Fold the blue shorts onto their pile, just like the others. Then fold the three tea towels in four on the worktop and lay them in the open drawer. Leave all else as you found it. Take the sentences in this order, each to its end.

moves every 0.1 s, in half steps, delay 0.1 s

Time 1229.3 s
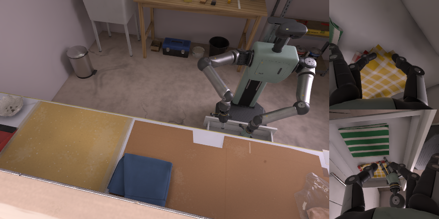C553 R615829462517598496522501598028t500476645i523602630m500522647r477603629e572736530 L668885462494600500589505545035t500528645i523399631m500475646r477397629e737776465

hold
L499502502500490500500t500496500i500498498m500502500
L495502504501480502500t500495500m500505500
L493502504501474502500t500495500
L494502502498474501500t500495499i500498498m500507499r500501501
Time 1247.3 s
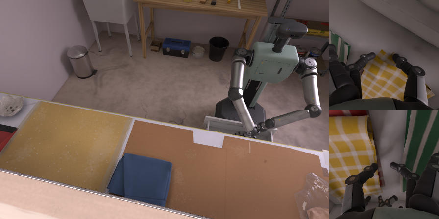C553 R650880431500600501402499521028t500477645i523602630m500522647r477603629e625764487 L670883466469594513594527521040t500529645i523398629m500472647r477401632e758780462

R505486530521500494500 Lt500503501
R506496534524500495500
R505506532522500496500
R507510525517500495500
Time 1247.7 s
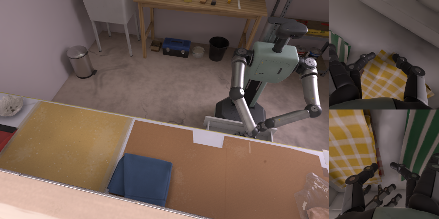C553 R651878438504598517402501521027t500477645i523602630m500522647r477603629e630766486 L670883466469594513594528521040t500529645i523398629m500472647r477401632e758780462

R505516517510500497500e529534500
R503520510e520534503
R499520504
R501516502 Lt500504501
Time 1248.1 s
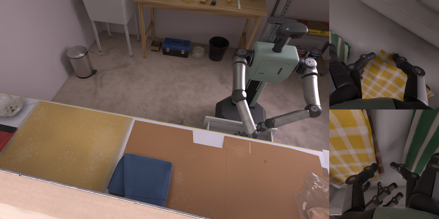C553 R652882441506597523402501522027t500477645i523602630m500522647r477603629e634772487 L670883466469594512594528521040t500529645i523398629m500472647r477401632e758780462

R501510502
Rt500499500
Lt500504500
hold
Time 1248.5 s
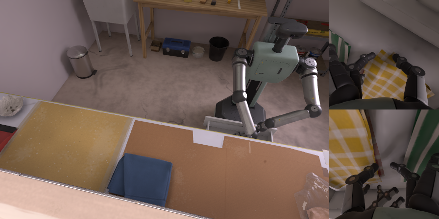C553 R652884441506597523402501521027t500477644i523602630m500522647r477603629e635773487 L670883466469594512594528521040t500529645i523398629m500472647r477401632e758780462

Rt500498501 L501502502
L498502501
L494500502
L492500502t500503501
Rt500498501 L490502501
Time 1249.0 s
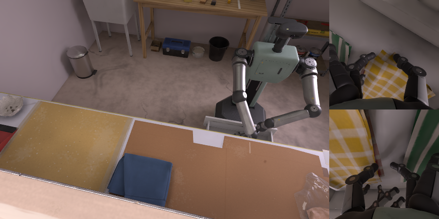C553 R652884441506597523402501521027t500477644i523602630m500522647r477603629e634773487 L669883466469594512594528521042t500531645i523398629m500472647r477401632e757780462

L490502501t500501501
L490502501
L490502501t500500501e485498500
Rt500497501 L490502501
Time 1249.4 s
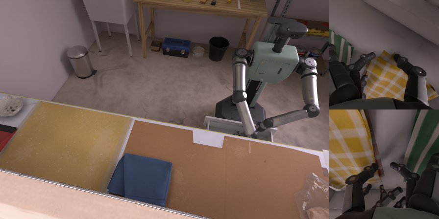C553 R652884441506597523402501521027t500477645i523602630m500522647r477603629e634773487 L667883466470594513594527521042t500532645i523398629m500472647r477401632e755780462

L490502501t500500501
L489502499
L489502499t500499500
L489502499
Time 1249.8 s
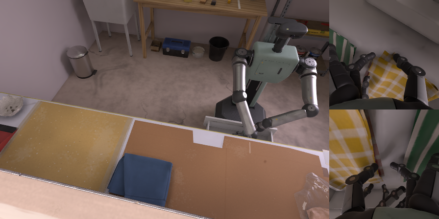C553 R652884441506597523402501521027t500477645i523602630m500522647r477603629e634773487 L665883466470594513594527521041t500531645i523398629m500472647r477401632e753780462

L489502499
L489502499
L489502499
Rt500497502 L492502500
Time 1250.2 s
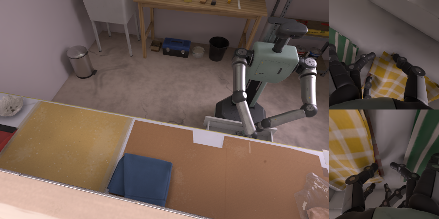C553 R652884441506597523402501521027t500477645i523602630m500522647r477603629e634773487 L663883465470594513594527521040t500530645i523398629m500472647r477401632e751780463

L494502502
hold
Rt500497501
hold
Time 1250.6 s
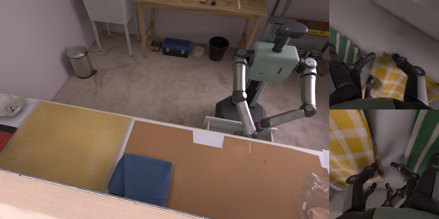C553 R652884441507597523402501521028t500477646i523602630m500522647r477603629e634773487 L662883465470594512594527521040t500530645i523398629m500472647r477401632e750780463

hold
Rt500496500
hold
R501500504
R499492504 Lt500501500
R497480503
R495466504499504502500
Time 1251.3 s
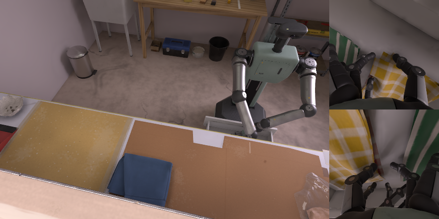C553 R652882441506597523402501521030t500474645i523602630m500522647r477603629e633771487 L662883465470594513594527521040t500529645i523398629m500472647r477401632e750780463

R493452504494508502500t500502500
R485442506492512502500
R479436508490514503500
R478438509492520502500
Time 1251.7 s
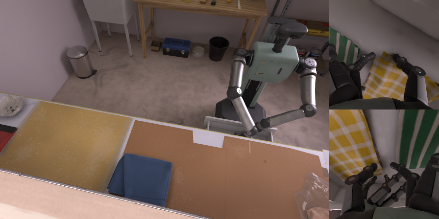C553 R649872442506598518404500528029t500475645i523602630m500522647r477603629e623764488 L662883465470594513594527521040t500529645i523398629m500472647r477401632e750780463

R476446509498524501500
R476452509500526500500
R475452507500526500500
R476452509500526500500
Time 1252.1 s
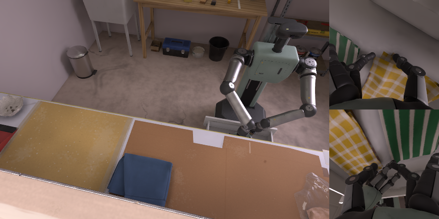C553 R643859443508599514412501547029t500476645i523602630m500522647r477603629e608755493 L662883465470594513594527521040t500529645i523398629m500472647r477401632e750780463

R476454511501524502500
R474456512501524502500
R474458512498526501500e465476523 Lt500502501
R473460514498526501500e467472524
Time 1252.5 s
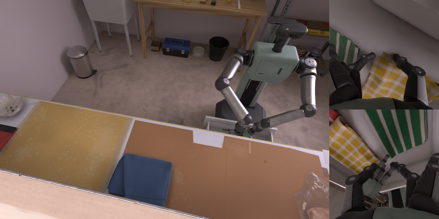C553 R638851445510599512421500561029t500476645i523602630m500522647r477603629e601751497 L662883465470594513594527521040t500529645i523398629m500472647r477401632e750780463

R473464514500526500500e469472522
R473468516500526500500e470484525
R471470515501524502500
R472476517501524502500
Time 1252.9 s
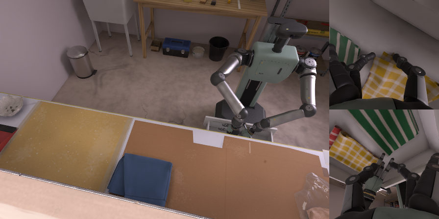C553 R632843448512599509435501576029t500476645i523602630m500522647r477603629e593745503 L662883465470594512594527521040t500529645i523398629m500472647r477401632e750780463

R473478514498524501500e474486524
R475486516500522500500e477484521
R479490513500518500500e487484514
R484494511500512500500e491492511
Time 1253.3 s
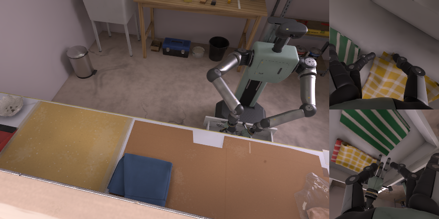C553 R626839451513599507449501586029t500476645i523602630m500522647r477603629e587743509 L662883465470594512594527521040t500530645i523398629m500472647r477401632e750780463

R490496507500508500500e490504509
Re497502503
Lt500502500
hold
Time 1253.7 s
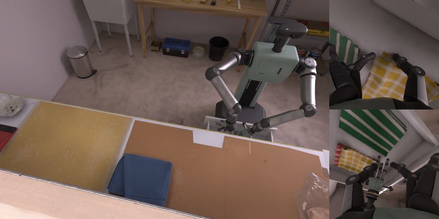C553 R624839452513599506453501588029t500476645i523602630m500522647r477603629e585741511 L662883465470594513594527521040t500529645i523398629m500472647r477401632e750780463

hold
R501498502 L502494499
L502484499
L502472499500504500500
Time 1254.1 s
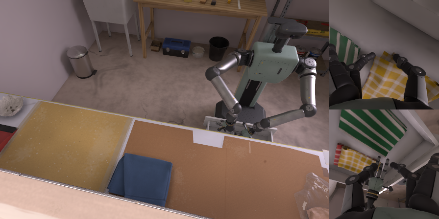C553 R624839452513599506453501588029t500476645i523602630m500522647r477603629e585741511 L662882465470594513594527521041t500530645i523398629m500472647r477401632e750780463

L506464498501508498500t500499500
L513458496500510494500
L521456494502512491500
L522462491502514493500
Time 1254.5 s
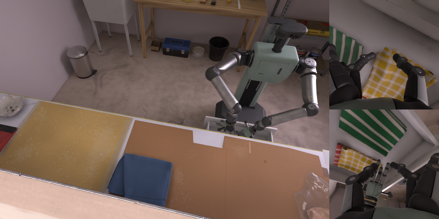C553 R624839452513599506453501588029t500476645i523602630m500522647r477603629e585741511 L664875464474595515596524515041t500530645i523398629m500472647r477401632e750775461

L522468491500514494500e494466493
L525474493500514492500
L524474491498516492500
L527478492498516492500
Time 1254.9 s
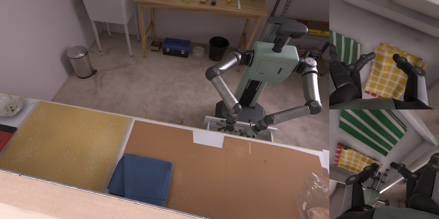C553 R624839452513599506453501588029t500476645i523602630m500522647r477603629e585741511 L670867462482597517598518503041t500530645i523398629m500472647r477401632e750766459

L526478490500514492500
L529480492500514492500
L529482492500516492500
L531484491500516492500
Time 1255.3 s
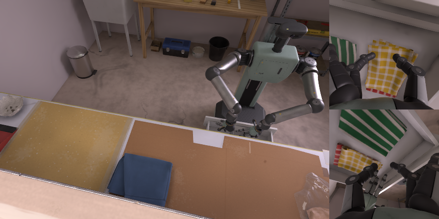C553 R624839452513599506453501588029t500476645i523602630m500522647r477603629e585741511 L675864460489598518599513493041t500530645i523398629m500472647r477401632e750763459

L530486489498514492500
L530490489498514494500
L529494492500512494500
L522496496500508494500
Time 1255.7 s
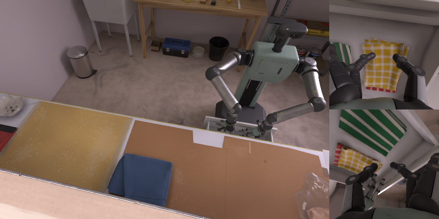C553 R624839452513599506453501588029t500476645i523602630m500522647r477603629e585741511 L681861458495598518598508482041t500530645i523398629m500472647r477401632e750758458

L513498496499506496500
L508498498
hold
L502498501
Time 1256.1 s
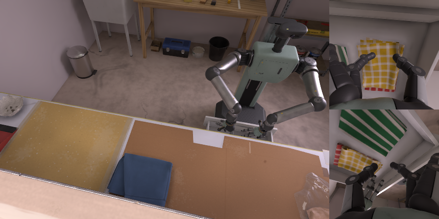C553 R624839452513599506453501588029t500476645i523602630m500522647r477603629e585741511 L684861457499598518598505479041t500530645i523398629m500472647r477401632e750757458

hold
L502500501
L506502500
L515506500
L521512500501500498500
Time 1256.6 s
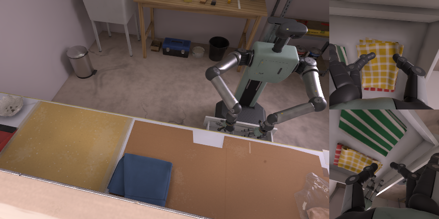C553 R624839452513599506453501588029t500476645i523602630m500522647r477603629e585741511 L685862457499598518598505479041t500530645i523398629m500472647r477401632e750757458

L527518498
L529522498501500496500
L529526498501500496500e502508501
L523526500501500496500
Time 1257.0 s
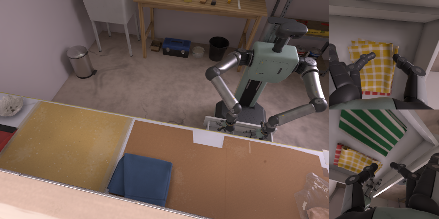C553 R624839452513599506453501588029t500476645i523602630m500522647r477603629e585741511 L691867456502598519598502479041t500530645i523398629m500472647r477401632e753760458

L518526499501500498500
L515528500501500496500
L513530500500500494500
L509532502500500494500
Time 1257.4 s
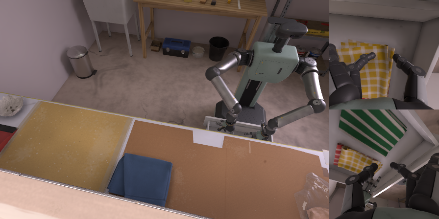C553 R624839452513599506453501588029t500476645i523602630m500522647r477603629e585741511 L694873456505598520598500479041t500530645i523398629m500472647r477401632e752762458

L507534502498500494500
L502532501498500494500
L502528501
L502522501
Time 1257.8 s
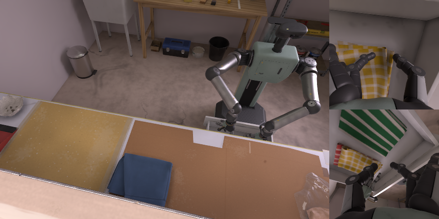C553 R624839452513599506453501588029t500476645i523602630m500522647r477603629e585741511 L695880456509598520598495479041t500530645i523398629m500472647r477401632e747767460

L502514499
L500506500
hold
hold
